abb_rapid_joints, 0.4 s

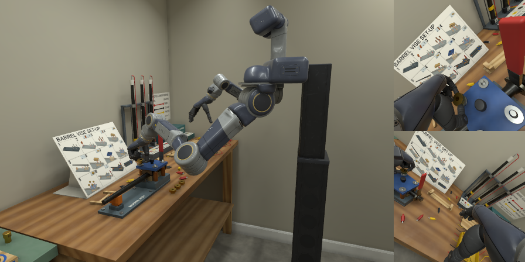R joints 55 81 -69 123 60 -95 59, 443 -184 275, 0 0 -100, 100 0 0, 96, tips 15 -12 123, 21 106 124, 4 106 125, -13 107 122, -28 104 102. L joints 31 53 -62 80 31 -72 26, 618 150 119, 0 0 -100, -99 13 0, 13, tips 17 -26 106, 17 -66 107, 6 -43 70, -10 -40 62, -21 -39 56. Torso joints 651. Base. Camera -58 1121 501, 37 -91 -20, -93 -37 -2
T_ROB_R: MoveAbsJ [54.5,81.3,-68.6,122.6,60.1,-95.4,58.7], vmax, fine, tool0;
T_ROB_R: g_MoveTo 96.0;
T_ROB_R: Set_thumb [15.0,-12.0,123.1];
T_ROB_R: Set_index [21.1,105.7,124.2];
T_ROB_R: Set_middle [4.0,106.3,125.3];
T_ROB_R: Set_ring [-12.5,106.7,121.6];
T_ROB_R: Set_little [-28.1,104.4,102.2];
T_ROB_L: MoveAbsJ [31.0,53.4,-61.7,79.5,31.2,-71.9,25.9], vmax, fine, tool0;
T_ROB_L: g_MoveTo 13.4;
T_ROB_L: Set_thumb [16.7,-26.3,105.8];
T_ROB_L: Set_index [17.4,-65.9,107.1];
T_ROB_L: Set_middle [6.4,-43.5,69.9];
T_ROB_L: Set_ring [-9.5,-40.5,61.9];
T_ROB_L: Set_little [-20.6,-39.0,56.1];
Set_torso [651.1];
Set_base [0.0,0.0,0.0];

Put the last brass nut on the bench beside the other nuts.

T_ROB_R: MoveAbsJ [54.4,81.5,-68.3,122.5,60.3,-95.6,58.7], vmax, fine, tool0;
T_ROB_L: MoveAbsJ [26.9,54.2,-61.5,80.5,21.5,-79.9,44.8], vmax, fine, tool0;
T_ROB_L: g_MoveTo 0.0;
T_ROB_L: Set_thumb [17.9,-36.9,102.2];
T_ROB_L: Set_index [19.3,-55.7,102.6];
T_ROB_L: Set_middle [6.4,-43.5,65.8];
T_ROB_L: Set_ring [-10.5,-40.5,57.4];
T_ROB_L: Set_little [-20.6,-39.6,53.1];
Set_torso [649.6];
Set_base [-0.2,0.1,0.0];
